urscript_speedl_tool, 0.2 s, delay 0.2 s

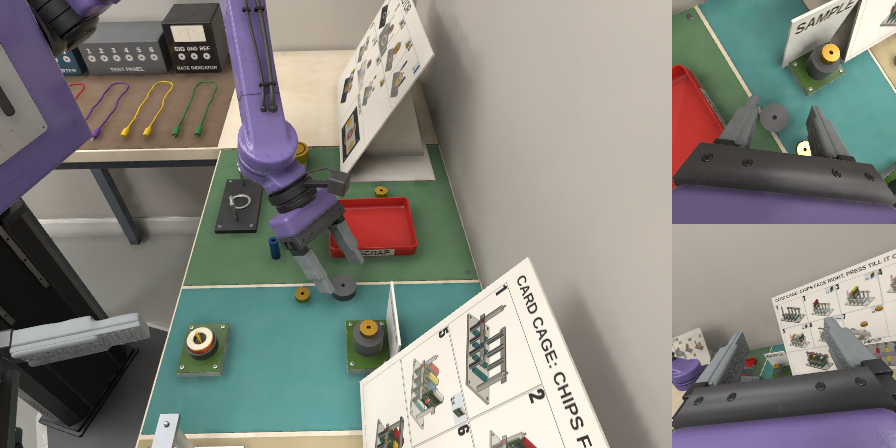R -132 271 104, 95 8 29, 26 26 -93, 94. L -3 518 403, 47 79 -39, -64 -1 -77, 60. Base. Camera 1380, -1 72 69, 100 2 0

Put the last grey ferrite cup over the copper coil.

speedl(in_tool([0.000, 0.000, 0.000, 0.00, 0.00, 0.00]), a=5) # right
rq_move(0) # right
speedl(in_tool([0.001, -0.001, 0.001, 0.00, 0.00, 0.00]), a=5) # left
rq_move(91) # left
set_base([0.000, 0.000, 0.00])
